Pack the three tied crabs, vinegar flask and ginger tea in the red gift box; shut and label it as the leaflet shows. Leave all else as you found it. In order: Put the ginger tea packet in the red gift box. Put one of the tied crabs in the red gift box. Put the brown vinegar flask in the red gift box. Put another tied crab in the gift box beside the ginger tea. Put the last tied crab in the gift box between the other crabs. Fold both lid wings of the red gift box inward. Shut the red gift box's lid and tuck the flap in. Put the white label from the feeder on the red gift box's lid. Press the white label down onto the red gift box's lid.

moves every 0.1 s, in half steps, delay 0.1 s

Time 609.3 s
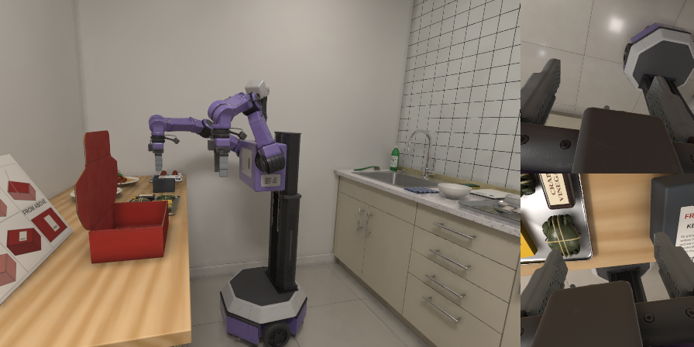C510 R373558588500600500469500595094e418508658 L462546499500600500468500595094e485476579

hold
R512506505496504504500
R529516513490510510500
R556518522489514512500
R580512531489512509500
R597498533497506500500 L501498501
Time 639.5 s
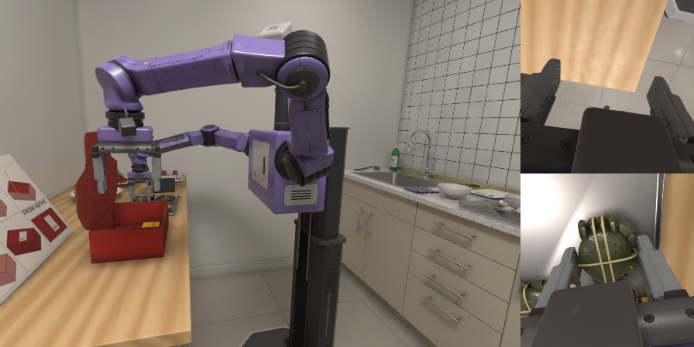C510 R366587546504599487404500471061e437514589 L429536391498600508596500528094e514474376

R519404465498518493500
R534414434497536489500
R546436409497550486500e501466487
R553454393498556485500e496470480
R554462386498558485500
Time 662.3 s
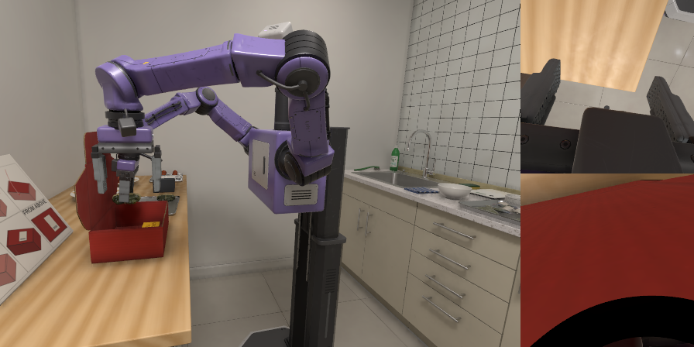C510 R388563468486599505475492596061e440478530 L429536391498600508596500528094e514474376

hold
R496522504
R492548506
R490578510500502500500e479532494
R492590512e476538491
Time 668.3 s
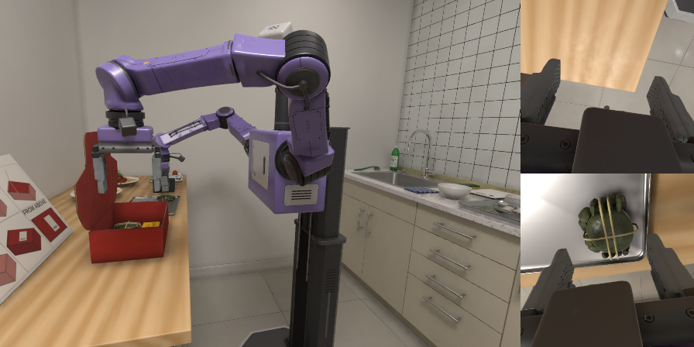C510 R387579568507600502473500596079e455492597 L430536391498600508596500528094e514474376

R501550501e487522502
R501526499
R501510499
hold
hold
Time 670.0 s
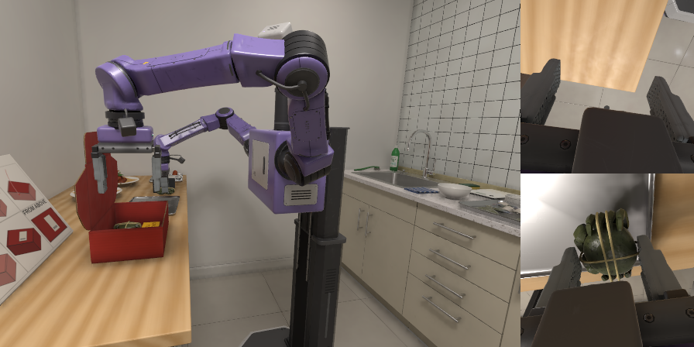C510 R387579566506600501474500597061e454493598 L429536391498600508596500528094e514474376

R509446396499500507500e492456462
R508464379497502509500e484458452
R510468375496502507500e481460447
R511470374496502507500e478462441
R512474372496500507500e475464436
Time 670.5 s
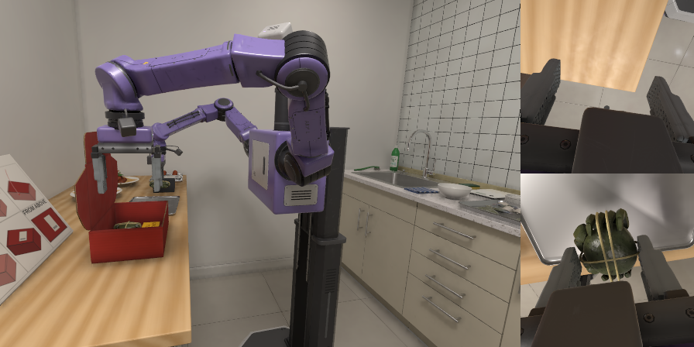C510 R389567541500600501475500597061e453483589 L429536391498600508596500528094e514474376

R511478371496500507500e475468430
R511480371496500504500e473472423
R511484371496502504500e474476416
R511486371e474482413
R511492371497500503500
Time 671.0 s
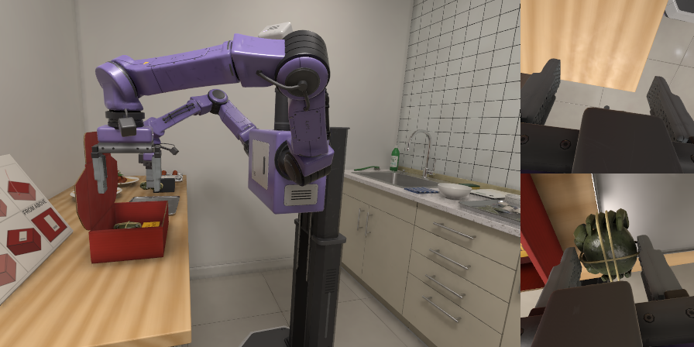C510 R392562511496600499476500597061e447475571 L429536391498600508596500528094e514474376

R512496369
R512500369
R512502369497500500500e480510402
R511502371e481518403
R508500371e485524401
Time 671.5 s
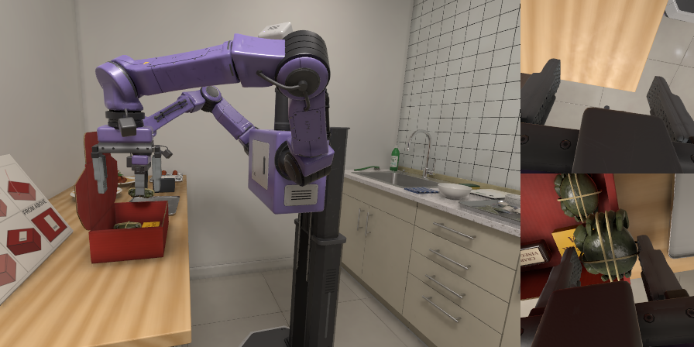C510 R395562481496600498476500597061e442474548 L430536391498600508596500528094e514474376

R503494374e492528400
R496492381497500503500e497532404
R487496411499498504500e497532427
R478504444499498507500e497526451
R481504477
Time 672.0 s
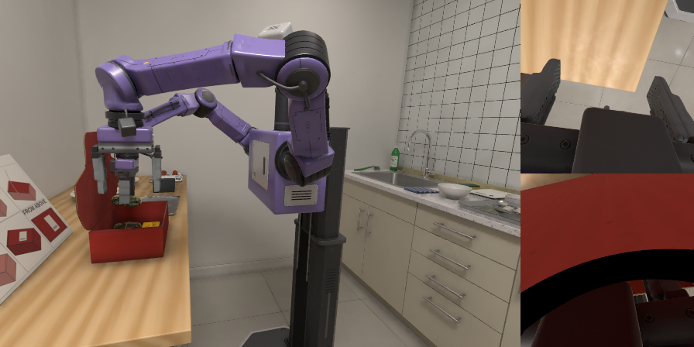C510 R394561455494600498475500597061e440481526 L430536390498600508596500528094e514474376

hold
hold
hold
hold
R496522499
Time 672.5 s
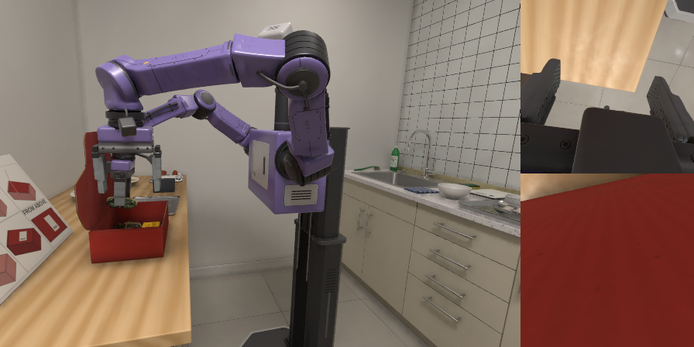C510 R393562454492600498475500597061e439482523 L430536391498600508596500528094e514474376

R493548499
R493578499
R493592499
R497594500e481542485
R499582501e483540489
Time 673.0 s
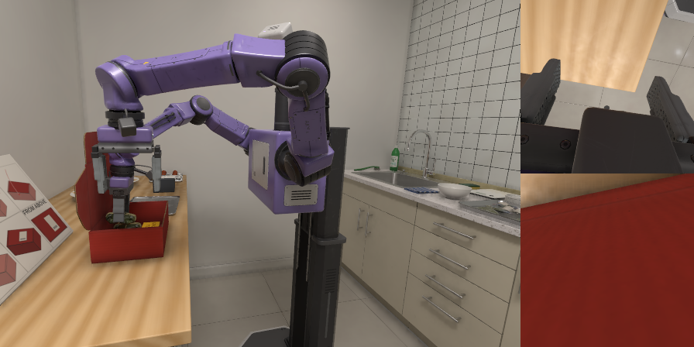C510 R391574453493600498475500597061e437488520 L429536391498600508596500528094e514474376

R501564501e487532491
R501546501e490524493
R500526500e496512493
Re498506496
hold
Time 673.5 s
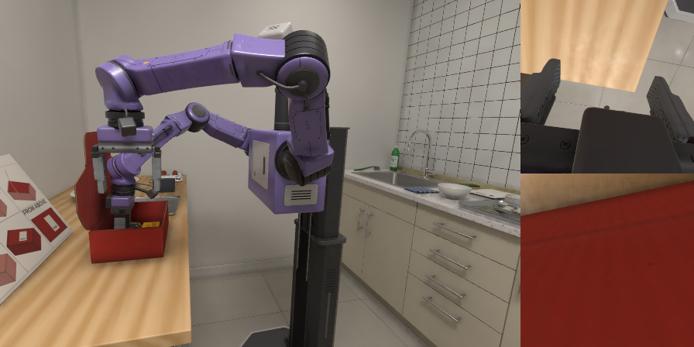C510 R391589453493600498475500597062e434495518 L429536391498600508596500528094e514474376

hold
hold
R500502500500500500510 L494484500493498502497
R500496500500500500506 L486466500486494506487
R500474500 L470438502476484511500e493466537
R500444500 L455422507474474514484
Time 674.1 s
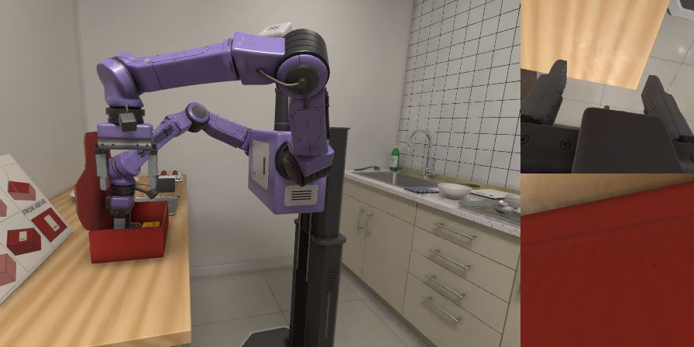C510 R391589453493600498475500597067e434495518 L429533391496600504596502529081e514472377

R500410500 L424430517483470509500
R503394503499498501500 L398456528499472504491
R516396512497492509500e527432542 L380490541511492497500
R532410522493484516496e535420562 L379514548517512494496
R547432541489468523500 L394530552518528492500
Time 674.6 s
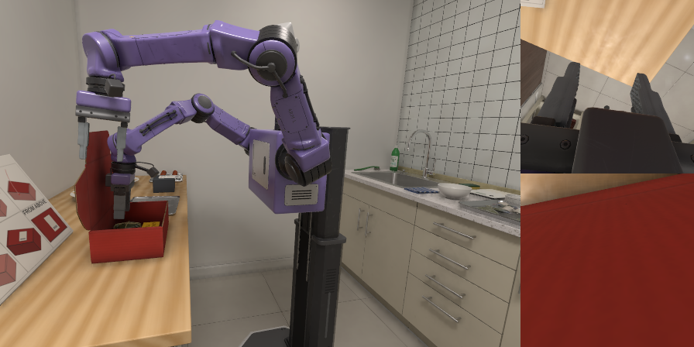C510 R392570454490599497473501596067e438484522 L410521395492600495588510546056e498467391

R552444556488454527500 L417534548517532494500
R535440568494444521500 L443528537514528497500
R508426568499438513496 L464522524510520498500
R480416566507436504500e491512606 L482514511
R463412564511436500500 L492510500503504500497
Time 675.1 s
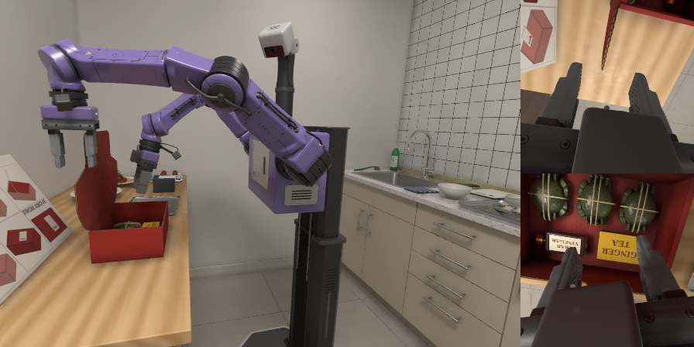C510 R400553466477596484441499580059e446470545 L392527405498600508596500527052e477480399

R450408563515438495500 L497502500501500501497
R446410561517440494495
R441416560515438492500
R437426559515438492500
R431444556514436494500
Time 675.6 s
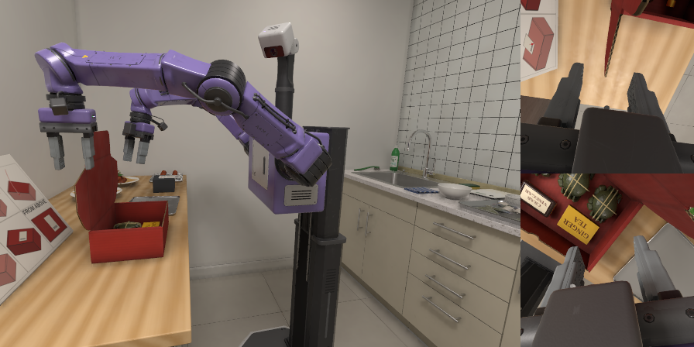C510 R390532481487598485409495541054e443475559 L391528406497600509597500526049e476481399

R430462552514436494496e467534474
R431484545511438494500e462542470
R433504539508442494500
R443520529504452496500
R455526519503464497500
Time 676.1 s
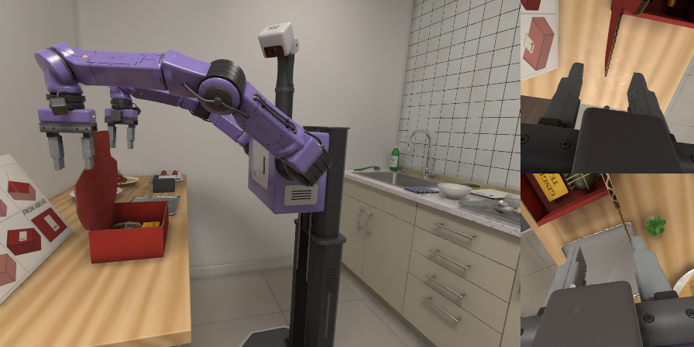C510 R375524491498600490400498496050e435483554 L391528406497600509597500526049e476481399

R475518509501480499500
R490508505500492500500
hold
hold
L500500500
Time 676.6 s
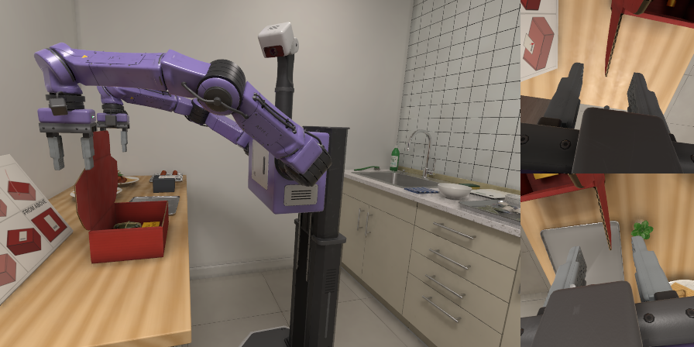C510 R368528495503600492403500474050e432488550 L391528405497600509597500526049e476481399

R499504499500500500495 L500504500499500499497
R500520497 L499520501
R500540497500500500493 L500540506500500500492
R501558499 L499560507
R501566496500500500496 L499566507500500500495
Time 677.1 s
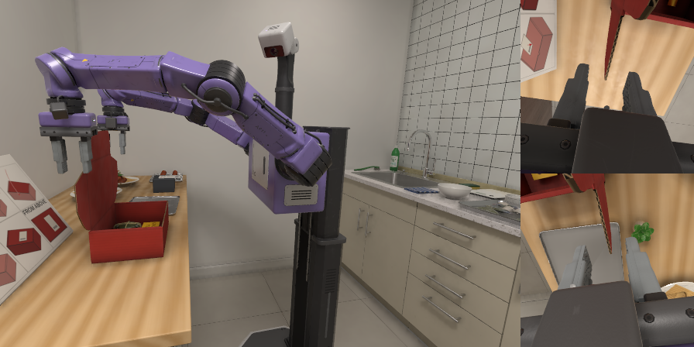C510 R368531495502600491403500474038e431488551 L391531406498600508597500526038e476481399

R501562496 L499562504
R501550496 L499548504
R501528499 L500528503
R501510499500500500465 L501510501500500503466
R501500501
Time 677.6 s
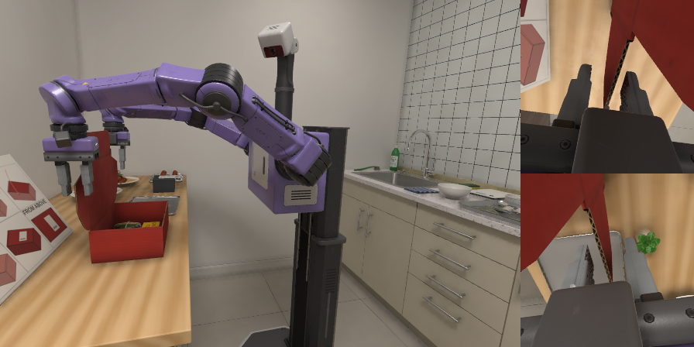C510 R368544494503600491403500474034e430492553 L391544407498600508597500526033e475483397

L501498499500500500500
hold
R501500501500502500500 L500498500500498500500
R507500501501514501500e502500510 L507498501500486500500
R516500501501530501500 L514498505500470500500
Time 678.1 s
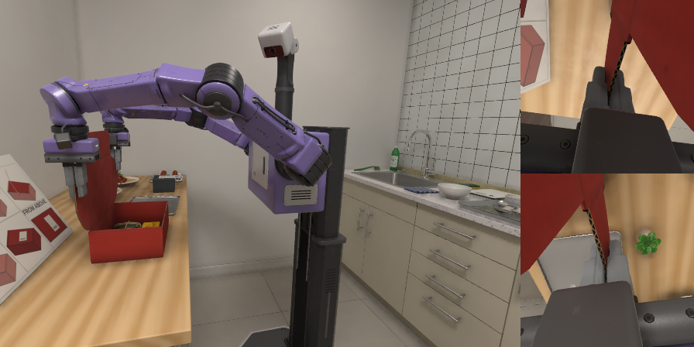C510 R368544494503600491403500475006e430492554 L391544407498600508597500526006e476483397

R526500502500548500500 L523498511500452500500e527474495
R533500500500562500500 L529498516500438500500
R537500496500570500500 L529498522500428500500
R537500493501574499500 L528498526500424500500
R536500487501576499500 L525498532501424499500
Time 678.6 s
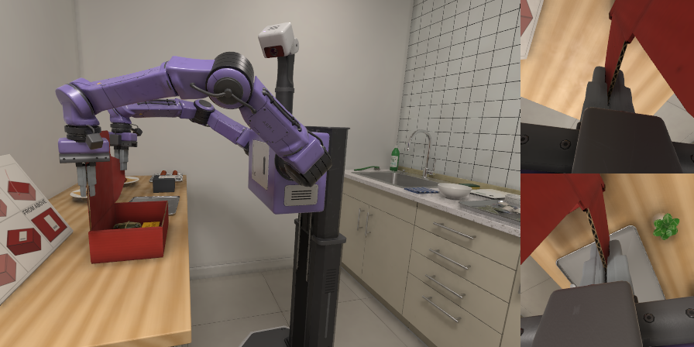C510 R373544494498600491401499513006e433487559 L396544409494600507580501561006e482477397

R536498485501576499500e522464494 L522498535501424499500
R533498479501576499500 L518498536500424500500
R530500476501576499500 L514498538500424500500
R527500474500576500500 L510498539500426500500
R524500471500576500500 L504498539500426500500
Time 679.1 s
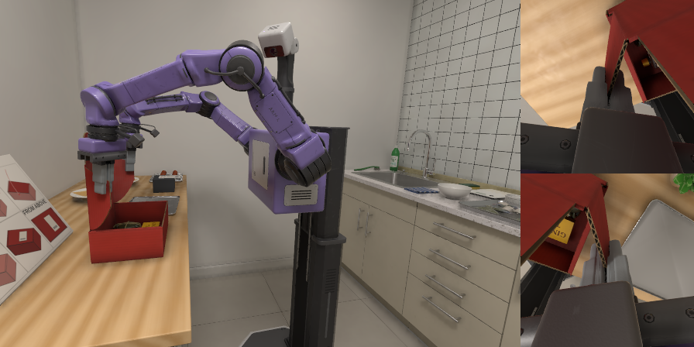C510 R381544490493600494427500568006e439478557 L401544417491600502529500596006e486468406

R519500468499576499500e520474455 L499498540500424500500
R514500467499574499500e515480451 L496498540501424499500
R509500467499572499500e515482449 L491498536500428500500
R506500467500566500500e514484447 L490498531500434500500
R503500473500554500500 L490500526501448501500
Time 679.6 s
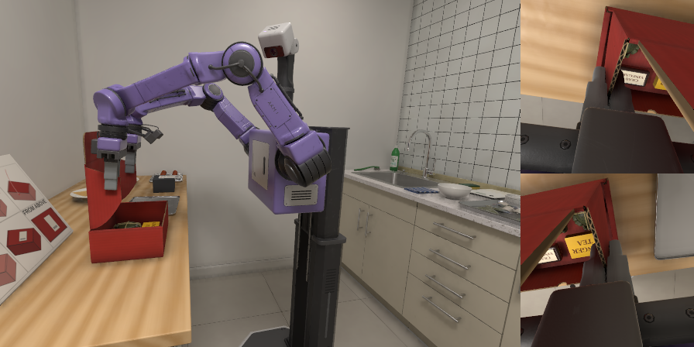C510 R386544483491600498480500598006e444472546 L401544425492600497468500595006e485465421

R501500482499540501500 L491500519501460501500
R501500490499524501500
R500500497 L497498506500490500500
L500498503500498500500
hold
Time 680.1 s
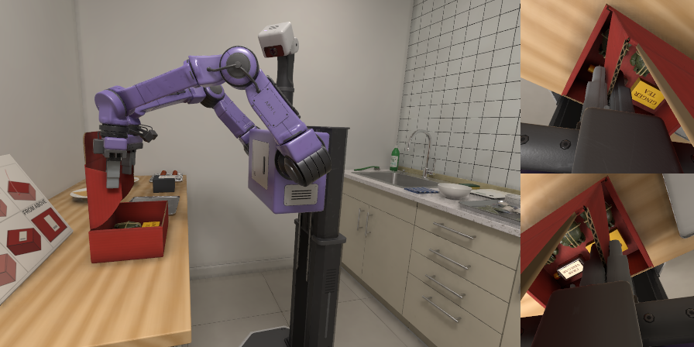C510 R386544479491600501508500600006e446470539 L399544429493600495443500582006e484466427

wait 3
L501496501
hold
hold
R499500507500486500540 L504498496500512500540
R498500514500472500540 L507498487500528500540
R498498523500456500540 L509496481500546500540
R500494527500444500525 L512494476500556500534
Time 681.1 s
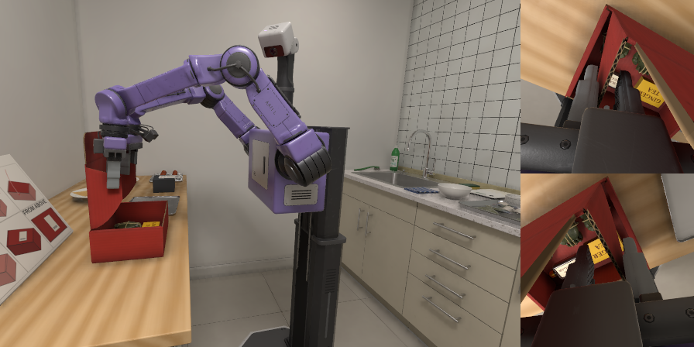C510 R386544480491600500501500600046e445471541 L399544428492600495450500586036e484466426

R495474531500438500500e491512554 L513476471500562500500
R494456533500434500500e492512555 L512456467500564500500
R491440533499434501500e495512553 L510442466501566501500
R488440533497434503500 L506440464503566503500
R481458532493436504500 L500458462504564507500
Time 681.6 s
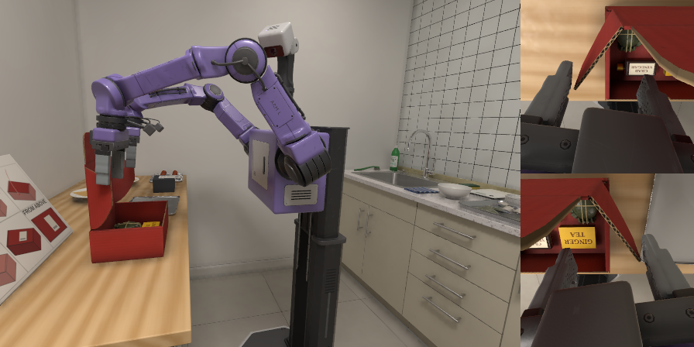C510 R385537487492600495453500588071e443473553 L402537422491600500497500600070e489464414

R476480529489438506500 L494480462506562511500e514516426
R471498528485438508500 L492498462509562514500e513524422
R471504528482438508500 L489504462510562515500
R473506529482436508500 L490506461510564515500
R474504528482438508500 L492506462512562517500
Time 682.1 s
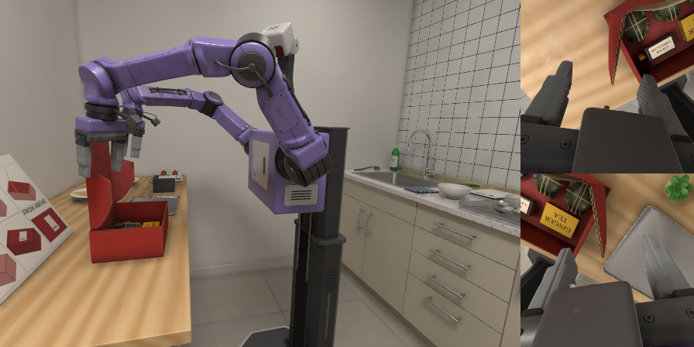C510 R379532494493598482415503553071e441480565 L401532413484598512547497588070e492468398

R475506526482438508500 L492506465515562516500
R475510524478440506500 L490508466519560518500
R474514516468444505500e480562533 L486514471525556520500
R475520509459450503500 L484520479532550522500
R477524501452458499500 L480524489542542523500
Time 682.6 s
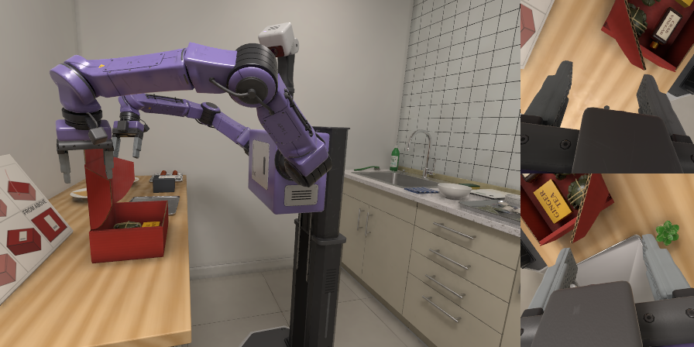C510 R373534500501593462400503505071e437491574 L399533405482592534584497554070e492479382

R479526494445466495500 L479526497549534524500
R481528485440474491500 L477528501556526522500
R482528484439478489500 L476528505560520521500
R485526484440482488500 L478528506559518519500
R485526486443484488500 L480526506554516518500
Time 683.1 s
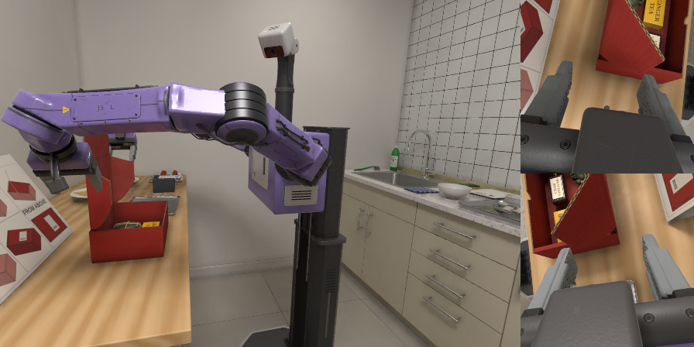C510 R368540498519567429403503477071e432507577 L393539404481568571596497528070e487498373

R487520488453486489500 L485520505546514515500
R491514492466490493500 L489516503534510510500
R497506494481494496500 L494508503519506506500
hold
L501498501501500501500
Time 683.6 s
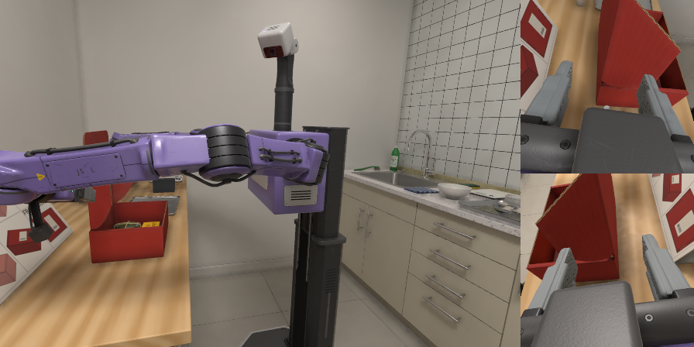C510 R365544496531538413406500466071e428519572 L390544405484538591598500517070e480513373

R503500500500500500500
hold
hold
hold
hold
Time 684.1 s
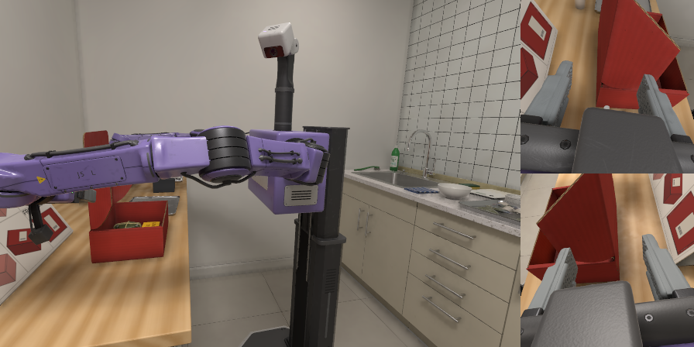C510 R366544496531538413406500466071e427520572 L390544405484538591598500517070e480513373

hold
hold
R506508476 L495510523
R514516456500498497500 L493516543501500499500
R525516450 L499516554
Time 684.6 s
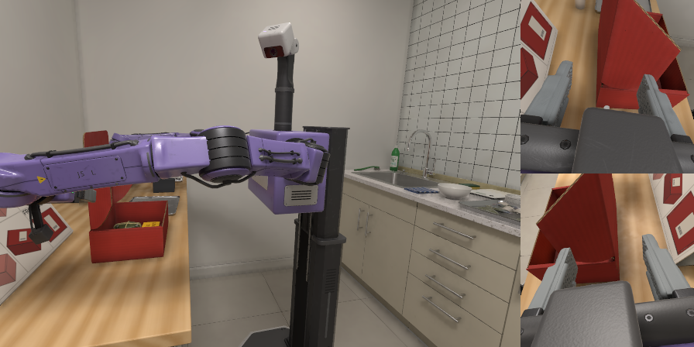C510 R366544495531538413406500466071e427520572 L390544406484538591598500518070e480513374

R531508461500500500500 L507508548
R534500466 L512500546
R536498465 L513498548
R534498463e503504511 L510498551
R531498461 L506500549
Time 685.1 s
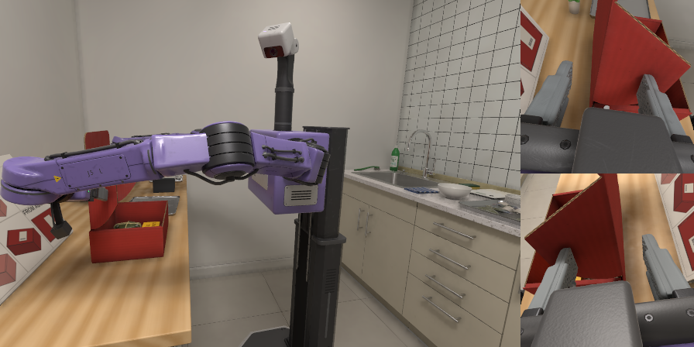C510 R373547484532538413406500466071e428519573 L391546417484537591598500517070e482511372

R523498458 L497498547
R514500456 L489500544
R504500457 L482500540
R500500462500500500494 L480500533500500500494
R497500468 L483500527
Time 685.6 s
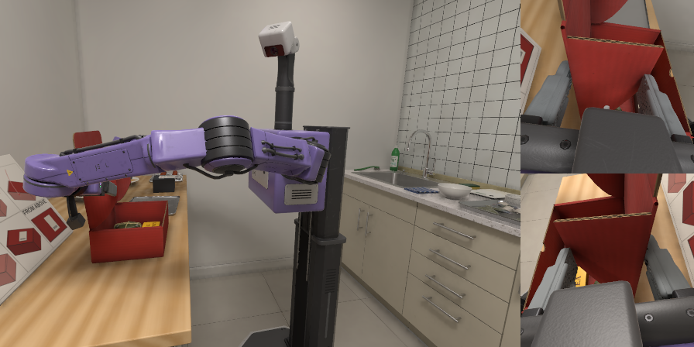C510 R378546476532538413406500465071e427519572 L390546427484537591599500517070e481509374

R496500472500502500484 L484500523500498500488
R495500476 L484500518500498500500
R494500480500500500486 L483500512500500500486
R492500485 L485500508500500500500
R491500489500500500497 L487500505
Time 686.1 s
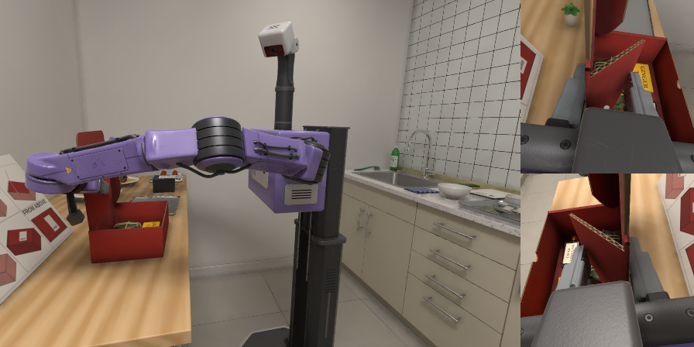C510 R377546469532538413406500466040e426519567 L386546433484537591599500517039e477510377

R494500492 L492500503
hold
hold
R500500500500500500490 L500500500500500500485
R500500500500500500490
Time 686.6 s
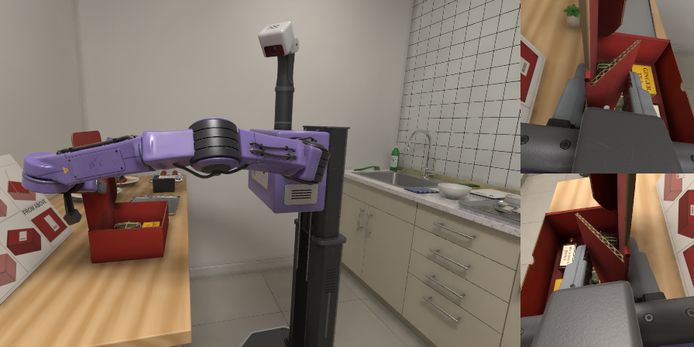C510 R375546467532538413406500465037e425519565 L384546434484537591599500517039e475510379

R500500500500500500495
R500500500500502500497
R500500500500500500490 L500500500500500500486
R500500500500500500490
R500500500500500500496 L500500500500500500497
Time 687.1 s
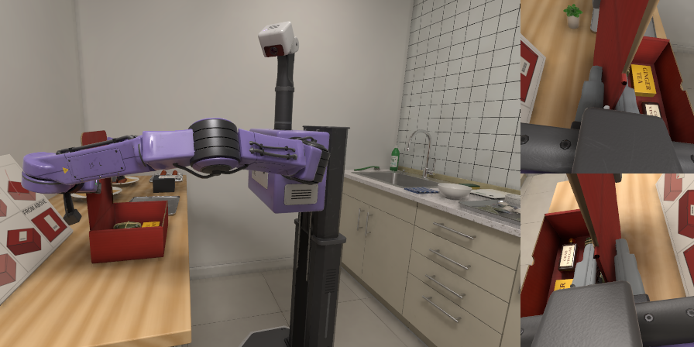C510 R375546467532537413406500466013e425519565 L384546434484537591599499517012e475510379

hold
hold
hold
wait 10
R512500514500500500540 L514500494500500500540
R519500529500500500540 L529500486500500500540
